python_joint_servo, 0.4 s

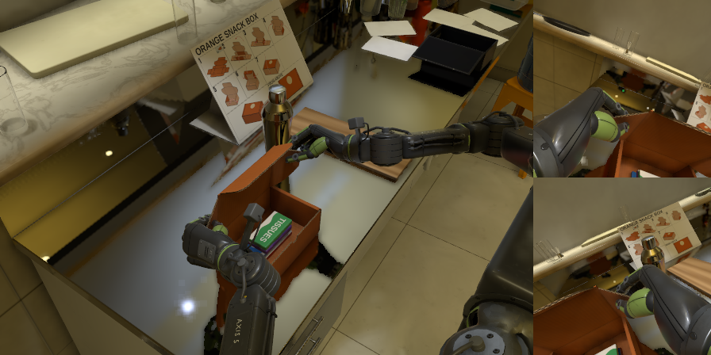R joints 50 49 -61 115 6 -53 130, 583 -134 175, 57 66 -49, 80 -58 14, 0, tips 13 40 124, 24 52 125, 1 52 125, -10 43 56, -22 42 51. L joints 59 51 -70 113 9 -48 133, 586 130 173, 51 -70 -50, -84 -53 -12, 0, tips 14 -39 124, 24 -50 126, 6 -52 125, -10 -42 56, -22 -42 51. Torso joints 388. Base. Camera 74 590 911, 46 -58 -67, -79 -62 -1
right.servo_j([0.878, 0.855, -1.063, 2.012, 0.101, -0.932, 2.268])
right.gripper.move(0.000)
right.move_thumb(0.013, 0.040, 0.124)
right.move_index(0.024, 0.052, 0.125)
right.move_middle(0.001, 0.052, 0.125)
right.move_ring(-0.010, 0.043, 0.056)
right.move_little(-0.022, 0.042, 0.051)
left.servo_j([1.023, 0.898, -1.229, 1.977, 0.152, -0.833, 2.323])
left.gripper.move(0.000)
left.move_thumb(0.014, -0.039, 0.124)
left.move_index(0.024, -0.050, 0.126)
left.move_middle(0.006, -0.052, 0.125)
left.move_ring(-0.010, -0.042, 0.056)
left.move_little(-0.022, -0.042, 0.051)
torso.move(0.388)
base.move(0.000, 0.000, 0.000)

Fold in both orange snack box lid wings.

right.servo_j([0.772, 0.612, -1.079, 2.056, -0.259, -1.375, 2.443])
right.move_thumb(0.016, 0.059, 0.116)
right.move_index(0.021, 0.043, 0.120)
right.move_middle(0.005, 0.040, 0.118)
right.move_ring(-0.011, 0.042, 0.056)
left.servo_j([0.893, 0.683, -1.209, 2.056, -0.176, -1.311, 2.529])
left.move_thumb(0.017, -0.058, 0.116)
left.move_index(0.021, -0.040, 0.122)
left.move_middle(0.005, -0.042, 0.120)
left.move_ring(-0.010, -0.043, 0.056)
left.move_little(-0.021, -0.041, 0.052)
